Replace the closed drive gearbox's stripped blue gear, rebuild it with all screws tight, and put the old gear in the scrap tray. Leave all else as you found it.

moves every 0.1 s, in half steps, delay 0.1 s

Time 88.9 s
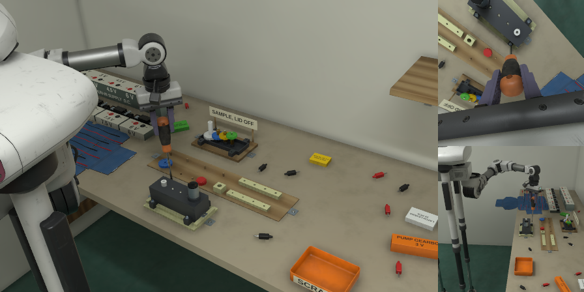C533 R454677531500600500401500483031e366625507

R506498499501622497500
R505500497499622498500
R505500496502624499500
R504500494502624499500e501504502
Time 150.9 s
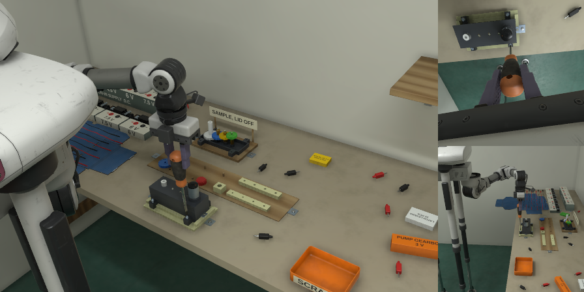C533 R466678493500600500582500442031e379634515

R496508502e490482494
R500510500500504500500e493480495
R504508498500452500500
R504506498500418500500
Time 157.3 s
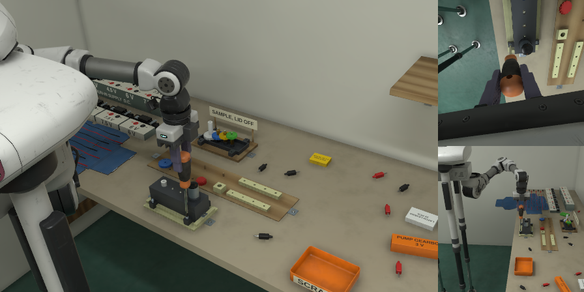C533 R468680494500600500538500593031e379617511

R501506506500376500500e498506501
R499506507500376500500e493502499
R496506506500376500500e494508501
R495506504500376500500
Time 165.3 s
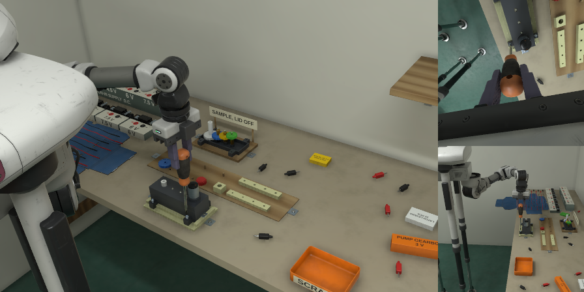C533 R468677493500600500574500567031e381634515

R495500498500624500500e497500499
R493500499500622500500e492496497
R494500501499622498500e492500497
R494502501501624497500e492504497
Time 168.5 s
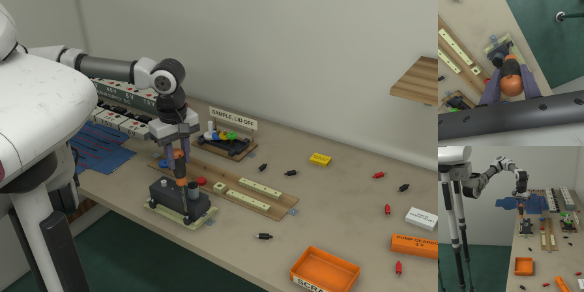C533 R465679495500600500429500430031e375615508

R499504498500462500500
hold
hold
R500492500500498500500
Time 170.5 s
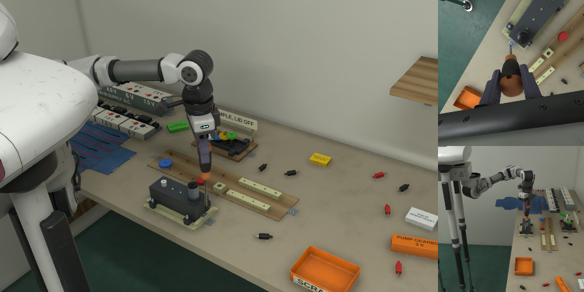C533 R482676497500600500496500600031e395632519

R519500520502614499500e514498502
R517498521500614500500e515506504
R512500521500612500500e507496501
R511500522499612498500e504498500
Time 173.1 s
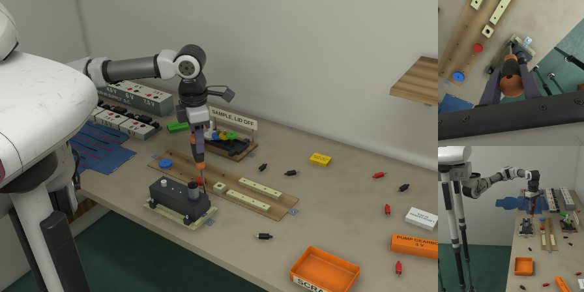C533 R477678511500600500526500404031e388634518

R502508499500490500500
R501504497500458500500
R501504497500420500500
R503504496500394500500
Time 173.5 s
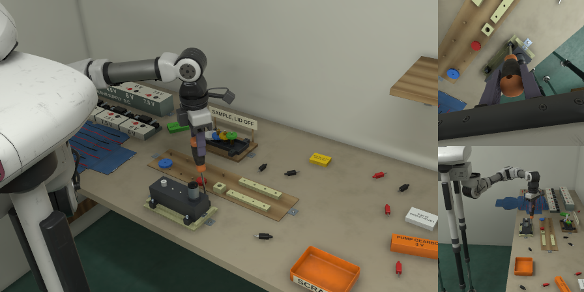C533 R478680510500600500540500408031e388633518

R505504497501382502500
R508504498501378502500
R508502498501378502500
R507502501501376502500
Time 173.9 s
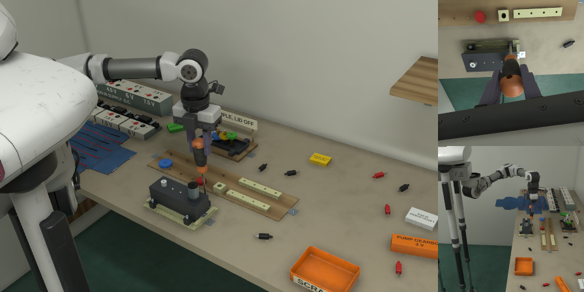C533 R479680509500600500594500467031e388628517

R505502502500376500500
R506504504500376500500
R506504504501376502500
R504504505501376502500e504492498
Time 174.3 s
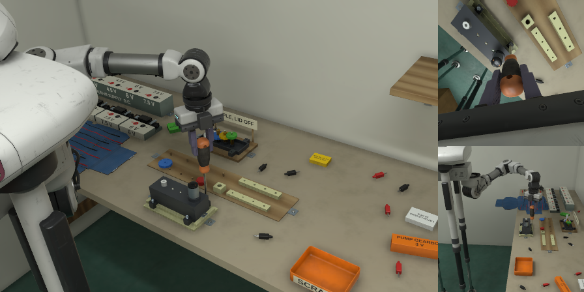C533 R480680510500600500585500553031e389620515

R503504505501378502500
R502504508500378500500e500502500
R501504506500376500500e498504501
R499506507500376500500e497500499
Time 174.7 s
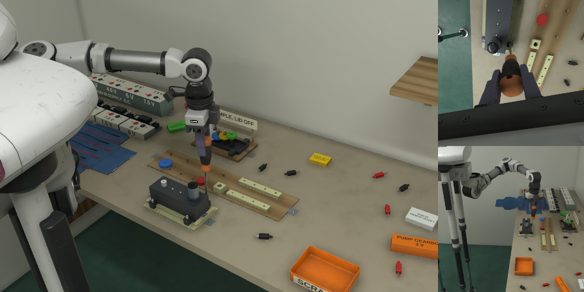C533 R481680511500600500512500599031e390617514

R499506507500376500500e495510503
R496506506500376500500
R495506504500376500500e494508501
R495506503500376500500e491506500
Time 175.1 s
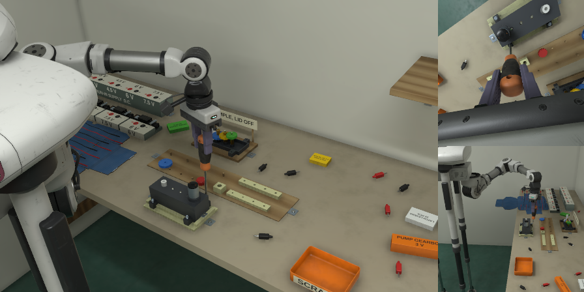C533 R480680512500600500429500571031e389617514

R495508503501378502500e495500498
R494508501500378500500e493504499
R495508498500376500500e492498497
R495508498500376500500e496510502
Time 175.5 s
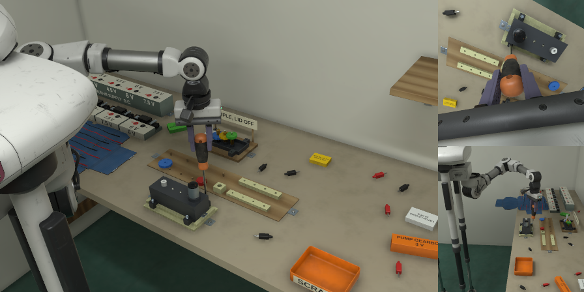C533 R479680512500600500401500490031e388618514

R496508497500384500500e496506500
R499508498500426500500e497500499
R500508500500472500500
hold
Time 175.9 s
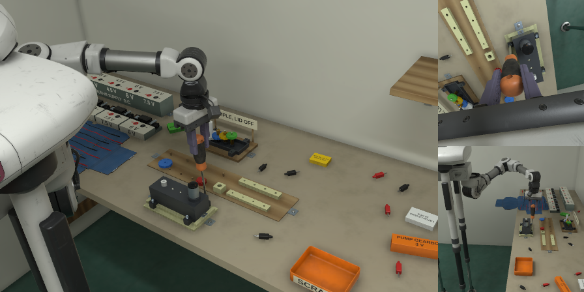C533 R478680512500600500435500424031e387617513

hold
R501494502499550498500
R504482503501600497500
R505484502501622497500
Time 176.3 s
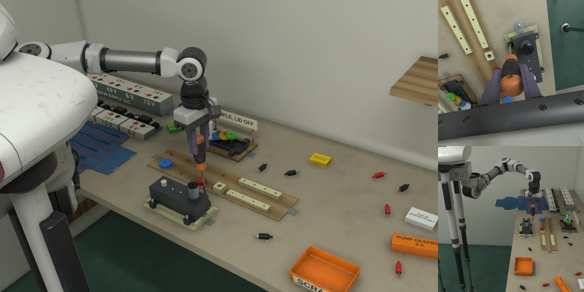C533 R478680512500600500428500431031e387618513

R505494502502624499500
R507500501500624500500
R506502499500624500500e509542514
R505500497499622498500
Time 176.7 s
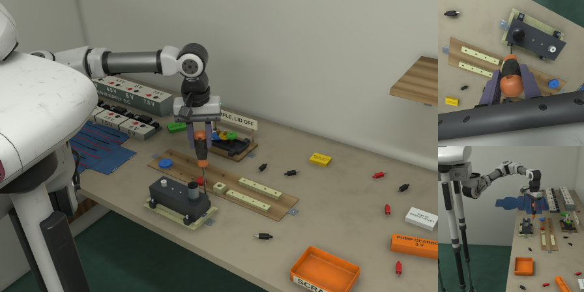C533 R479678512500600500403500524031e389627517

R505500497499622498500
R505500496499624498500
R504500494501624497500
R501500493501624497500e504514503
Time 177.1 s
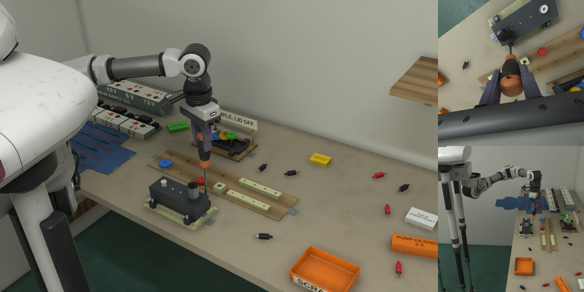C533 R480678512500600500458500591031e390634518

R501500493502622499500e502494499
R499498494500622500500
R497498495500624500500e498504501
R497500495499624498500e495492498
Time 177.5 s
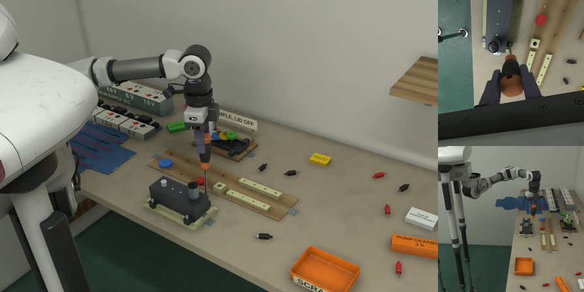C533 R480678510500600500534500594031e391634518

R496500495499622498500
R494500496499622498500e496508500
R495500498500624500500e492490497
R494502501502624499500
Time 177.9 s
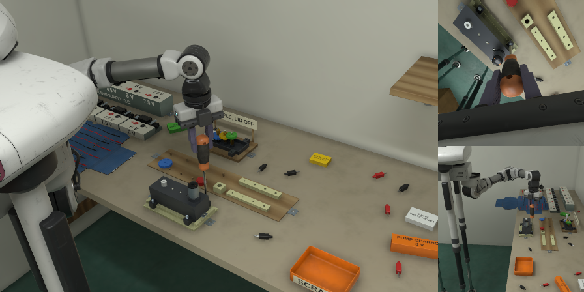C533 R479678509500600500595500532031e390634518

R494502501502624499500
R494504501499624498500e490500498
R495506503500614500500e494486496
R496506502500564500500
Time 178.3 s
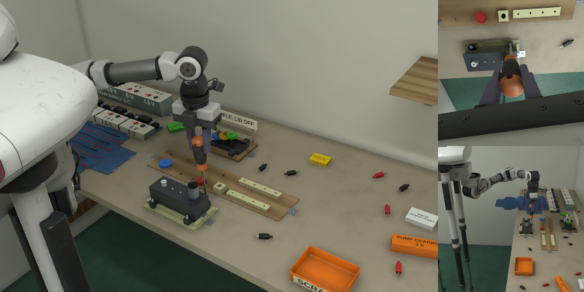C533 R478679509500600500584500445031e389634518

R500508500500504500500
R502510499500450500500
R504508498500416500500
R505506497501394502500
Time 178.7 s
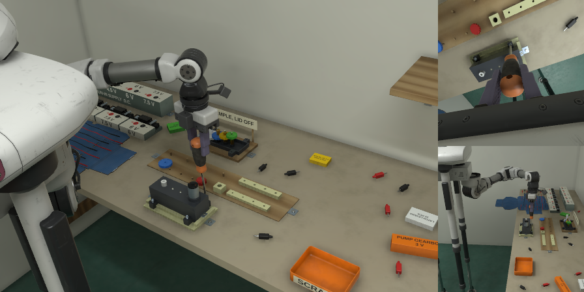C533 R478680509500600500576500435031e388633518

R506506499499382503500
R507506501499378503500
R505506502498376501500
R505506502501374502500e501486497
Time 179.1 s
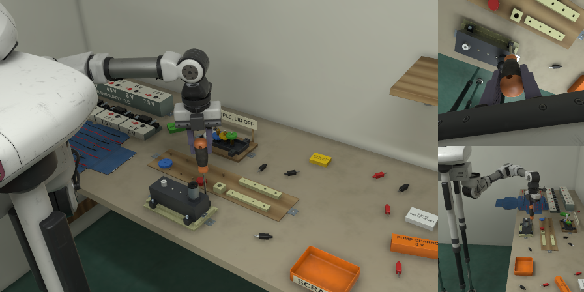C533 R479680509500600500598500521031e389625516

R506506504501374502500
R504506505499376503500
R503506505498376501500
R501506506500376500500
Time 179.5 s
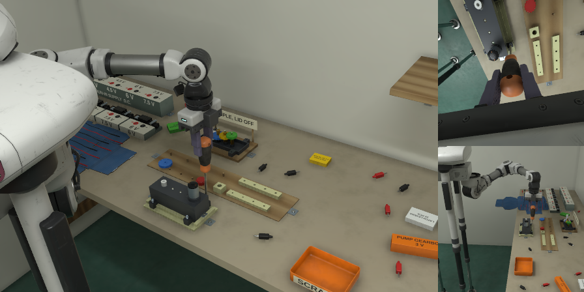C533 R480680510500600500554500584031e390622515

R501506506499376503500e499494498
R501506506499374503500e501504502
R498506505499374503500e497496499
R495506504500376500500e493502499
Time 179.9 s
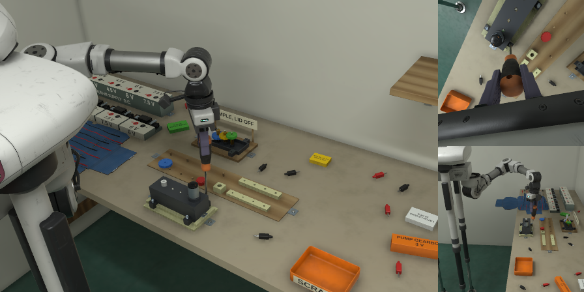C533 R480680512500600500457500590031e390618514

R495506503500376500500
R495506503498376501500e492510502
R494506501498374501500e494506501
R493506499499374503500e495500498
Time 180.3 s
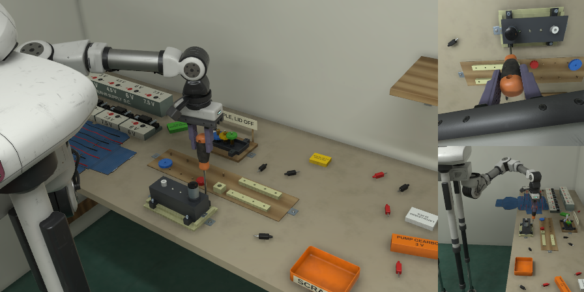C533 R479680512500600500406500534031e388618514

R495506498501376502500e494506501
R494504496501376502500e495510503
R496504497498384501500
R496504497498424501500
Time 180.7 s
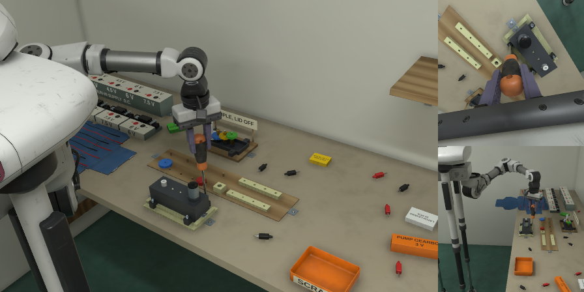C533 R478680512500600501415500448031e387618514

R499504498500470500500
hold
hold
R503492501500550500500
